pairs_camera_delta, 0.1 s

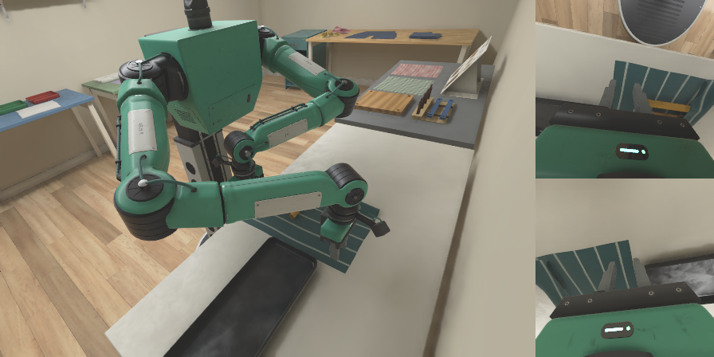R 179 179 657, 10 80 60, -61 52 -60, 32. L -55 80 821, 10 80 60, 60 -53 60, 32. Base. Camera 618, -10 -80 -60

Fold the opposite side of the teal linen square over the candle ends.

R: position x=-4 y=+21 z=+5 rotation rx=+0.1 ry=+0.0 rz=+0.0 grip=+3 | L: position x=-5 y=+23 z=+3 rotation rx=+0.1 ry=+0.0 rz=+0.0 grip=+3
